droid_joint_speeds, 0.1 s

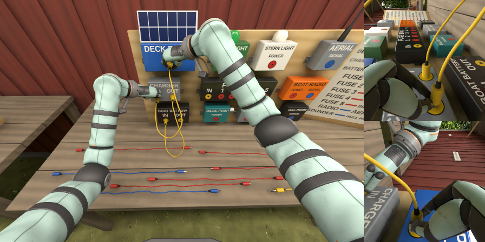R joints 82 19 -21 75 79 -80 -29, 644 43 370, 70 15 -70, -1 98 19, 2, tips 17 30 104, 13 52 105, 6 38 52. L joints 55 12 8 87 79 -97 -50, 645 114 231, 69 -14 -71, 0 98 -19, 0, tips 9 -38 102, 13 -50 105, 6 -37 60. Torso joints 234. Base. Head 0 36. Camera 146 1 563, 72 0 -69, 0 -100 0

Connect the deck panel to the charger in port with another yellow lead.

[0.17, 0.01, -0.13, -0.13, 0.05, -0.26, 0.02, 0.99, 0.000, 0.000, 0.000, 0.000, 0.000, 0.000, 0.000, 0.000, 0.000, 0.00, 0.00, 0.00, 0.00, 0.00, 0.00, 0.00, 1.00, 0.000, 0.000, 0.000, 0.000, 0.000, 0.000, 0.000, 0.000, 0.000, 0.000, 0.000, 0.000, 0.00, 0.00, 0.00]
